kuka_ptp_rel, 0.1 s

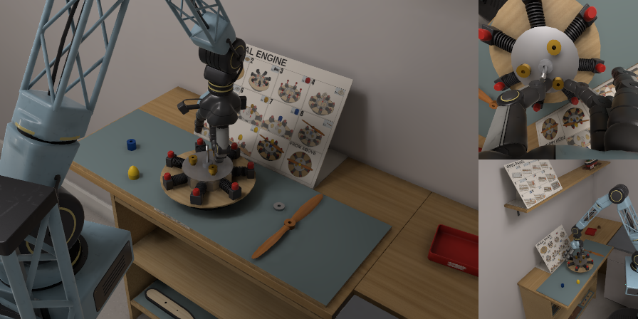R joints 26 24 10 120 0 36 -48, 588 -146 1015, 2 6 -100, 85 52 5, 20, tips 0 -23 176, 30 102 173, 0 20 177, -30 106 171. Torso joints 560. Base. Camera -526 -553 1844, 77 24 -59, 31 -95 1

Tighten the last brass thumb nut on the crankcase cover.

PTP_REL {A1 2.36, A2 0.30, A3 2.69, A4 0.02, A5 -1.69, A6 -0.10, A7 -9.02}
GRIP(21.4)
SET_thumb({thumb_x 0.0, thumb_y -1.2, thumb_z 0.3})
